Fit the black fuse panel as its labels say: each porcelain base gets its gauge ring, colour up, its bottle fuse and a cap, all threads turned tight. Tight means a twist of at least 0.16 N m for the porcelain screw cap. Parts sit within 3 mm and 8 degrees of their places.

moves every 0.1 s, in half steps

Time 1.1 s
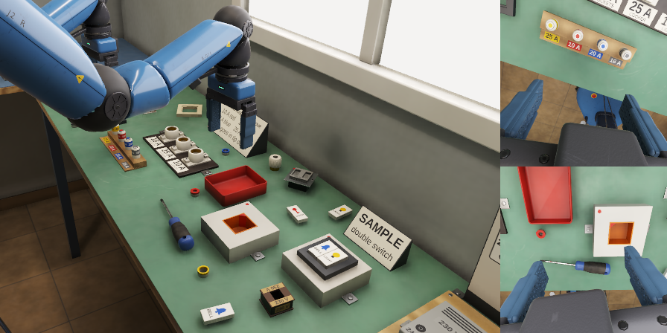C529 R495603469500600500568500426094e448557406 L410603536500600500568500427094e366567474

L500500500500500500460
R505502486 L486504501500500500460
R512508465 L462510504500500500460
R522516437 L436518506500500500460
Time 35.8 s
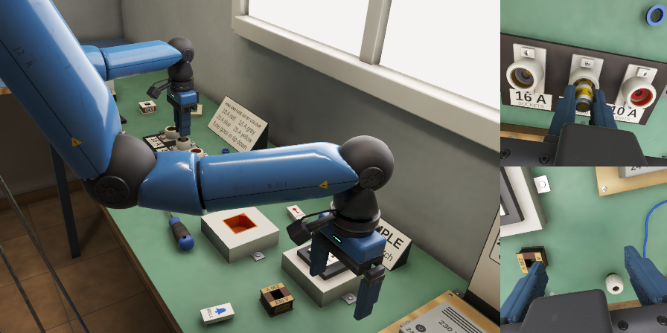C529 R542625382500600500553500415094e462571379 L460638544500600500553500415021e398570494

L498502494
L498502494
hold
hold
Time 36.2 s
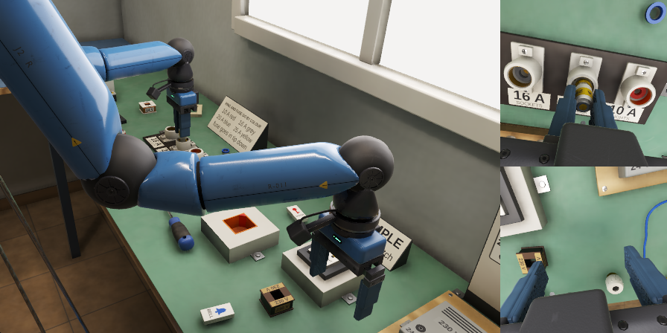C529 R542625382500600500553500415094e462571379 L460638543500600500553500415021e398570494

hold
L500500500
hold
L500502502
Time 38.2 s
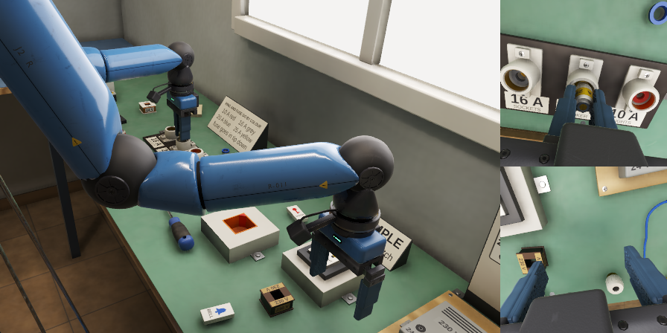C529 R542625382500600500553500415094e462571379 L460641544500600500553500415021e398570494

hold
hold
hold
L500498500
L500490502
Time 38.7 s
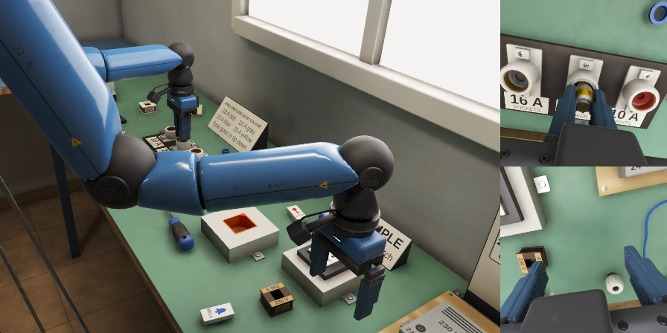C529 R542625382500600500553500415094e462571379 L460640544500600500553500415021e398570494

L500482502
L500470500
L498462500
L498460502
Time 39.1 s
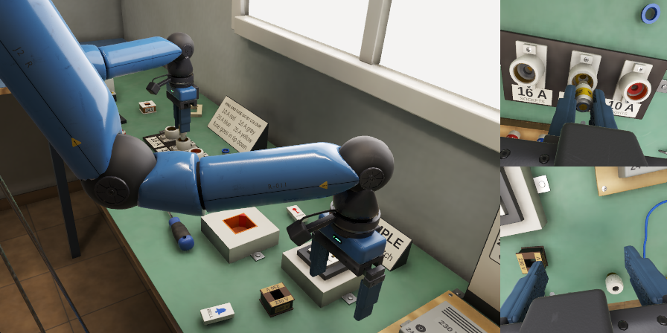C529 R542625382500600500553500415094e462571379 L460633544500600500553500415021e398570494

L500462502
L500476500
hold
L500500500
hold
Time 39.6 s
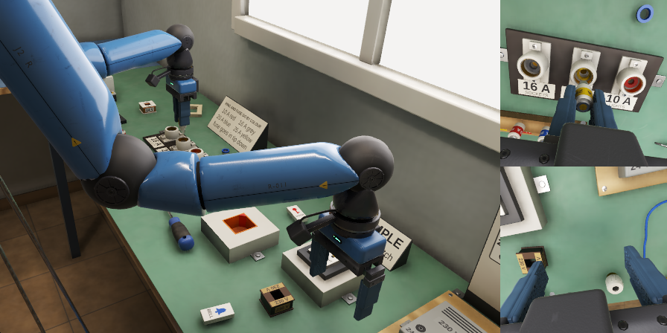C529 R542625382500600500553500415094e462571379 L460629544500600500553500415021e397570494

L500502500
L500514500
L500526500
L500530500
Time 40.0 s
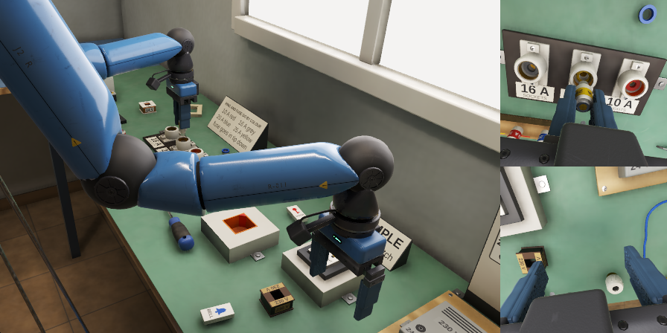C529 R542625382500600500553500415094e462571379 L460633544500600500553500415021e398570494

L500530500
L500530498
L500528498
L500520500
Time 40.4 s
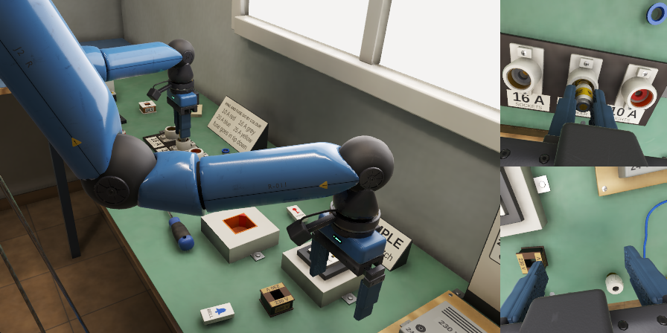C529 R542625382500600500553500415094e462571379 L460640544500600500553500415021e398570494

L498512500500500500517
L498506500
L500502500
hold
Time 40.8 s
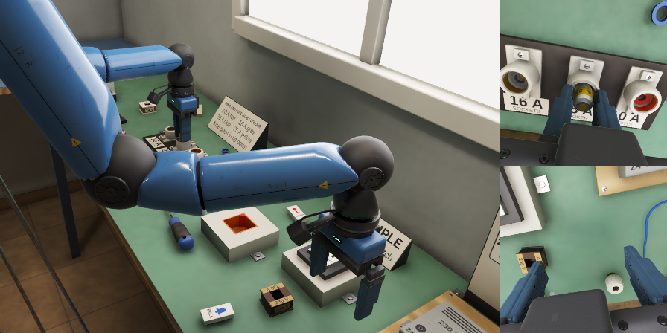C529 R542625382500600500553500415094e462571379 L460642544500600500553500415034e398569494

hold
hold
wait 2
L500476500
L494456502
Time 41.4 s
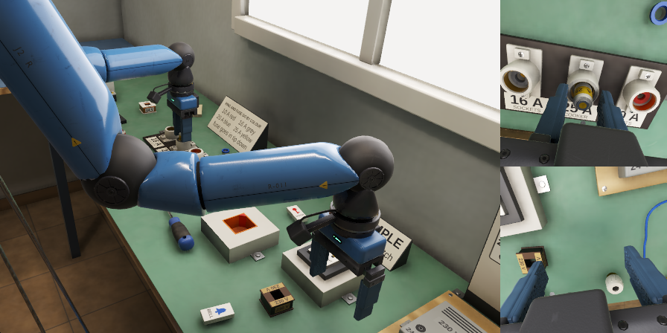C529 R542625382500600500553500415094e462571379 L460639544500600500553500415038e398570494

L466454504
L436464504
L418478505
L407490508
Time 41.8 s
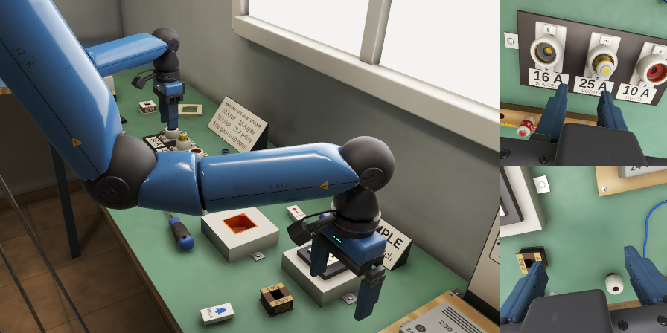C529 R542625382500600500553500415094e462571379 L448631545500600500553500415038e389574490

L405498508
L407502508
L409502508502500500500
L411502507
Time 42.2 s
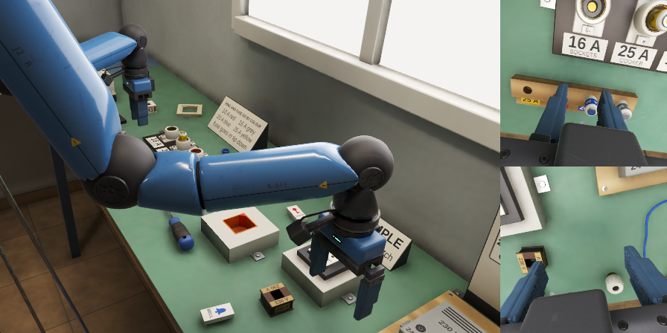C529 R541625382500600500553500415094e462571379 L429631547501600500553500415038e378577483

L428506504
L450508503
L474504502
hold
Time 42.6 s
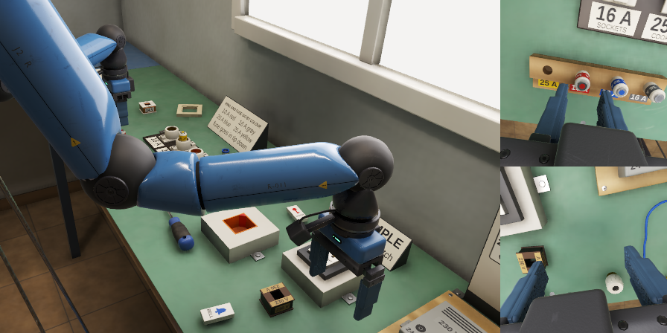C529 R541625382500600500553500415094e462571379 L415632548501600500553500415038e373578479

hold
hold
L500520500
L500540500
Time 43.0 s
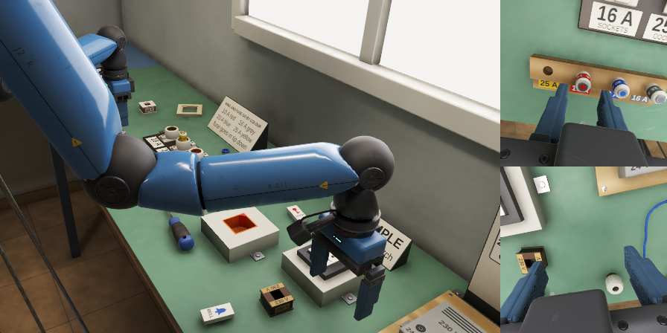C529 R542625382500600500553500415094e462571379 L415634548500600500553500415038e373578479

L500544500
L500540500
L500528500
L500516500
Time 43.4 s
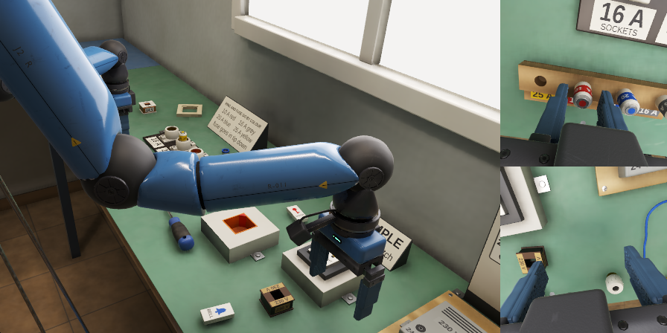C529 R542625382500600500553500415094e462571379 L415643548500600500553500415038e373578480

L500508500
hold
hold
L498498500500500500462
hold
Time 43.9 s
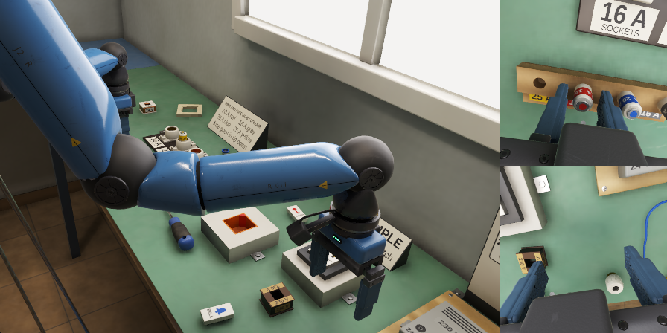C529 R542625382500600500553500415094e462571379 L415644548500600501553500415038e373578480

L500500500
hold
hold
hold
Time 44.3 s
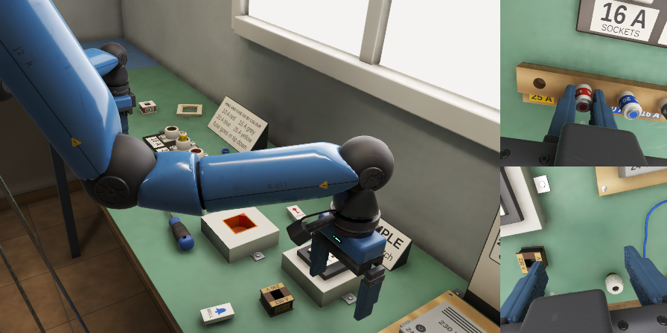C529 R542625382500600500553500415094e462571379 L415644548500600501553500415021e373578480

hold
hold
L500474500
L502446498
L518428493
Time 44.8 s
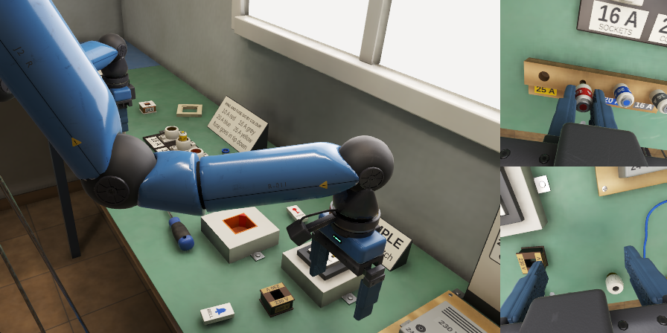C529 R542625382500600500553500415094e462571379 L416636547500600501553500415021e373578479

L539424484498500502500
L568446476
L590474467
L600490464
